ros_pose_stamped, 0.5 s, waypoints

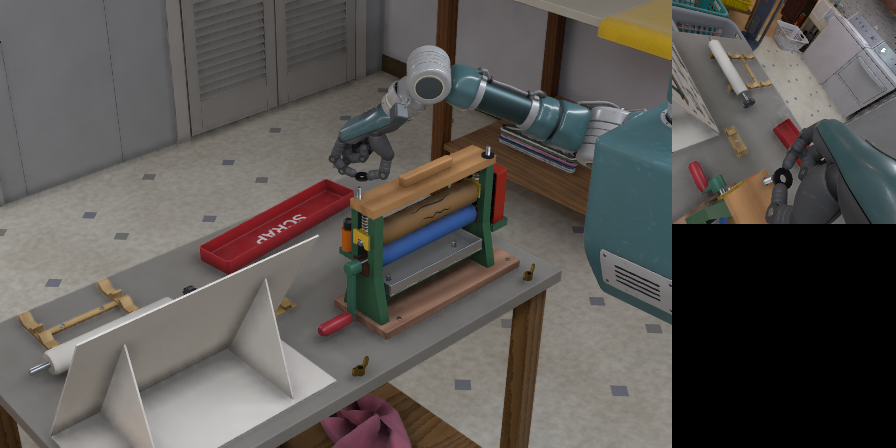R 631 -20 277, 0 0 -100, 88 47 0, 10, tips 18 28 107, 18 61 108, 6 45 65, -10 42 58, -22 41 52. Base. Camera -478 1069 1116, 63 -58 -51, -68 -73 -1
pose: {position: {x: 0.6309, y: -0.0195, z: 0.2770}, orientation: {x: -0.515, y: -0.857, z: -0.002, w: 0.001}}
gripper: {position: 0.0098}
thumb: {thumb_x: 0.0178, thumb_y: 0.0282, thumb_z: 0.1070}
index: {index_x: 0.0183, index_y: 0.0611, index_z: 0.1079}
middle: {middle_x: 0.0062, middle_y: 0.0449, middle_z: 0.0647}
ring: {ring_x: -0.0097, ring_y: 0.0419, ring_z: 0.0578}
little: {little_x: -0.0218, little_y: 0.0412, little_z: 0.0523}
base: {forward: 0.0000, left: 0.0000, turn_left: 0.000}

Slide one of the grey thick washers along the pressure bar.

pose: {position: {x: 0.6129, y: -0.0473, z: 0.2622}, orientation: {x: -0.592, y: -0.806, z: -0.003, w: -0.001}}
gripper: {position: 0.0000}
thumb: {thumb_x: 0.0175, thumb_y: 0.0302, thumb_z: 0.1054}
index: {index_x: 0.0192, index_y: 0.0574, index_z: 0.1056}
middle: {middle_x: 0.0062, middle_y: 0.0450, middle_z: 0.0648}
ring: {ring_x: -0.0098, ring_y: 0.0413, ring_z: 0.0583}
little: {little_x: -0.0215, little_y: 0.0412, little_z: 0.0523}
